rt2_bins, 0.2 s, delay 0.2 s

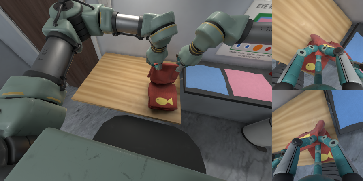R 556 -103 1004, 41 10 -91, -70 -61 -38, 4, tips 0 -11 146, 5 4 148, -11 8 145. L 538 28 1005, 43 3 -90, 84 -38 39, 3, tips 0 11 145, 5 -3 147, -13 -4 146. Base. Camera 98 18 1349, 57 15 -81, 25 -97 0

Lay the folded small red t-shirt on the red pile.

0 119 127 125 128 128 128 196 128 128 128 128 128 128 128 128 128 119 126 125 128 128 128 194 128 128 128 128 128 128 128 128 128 128 128 128
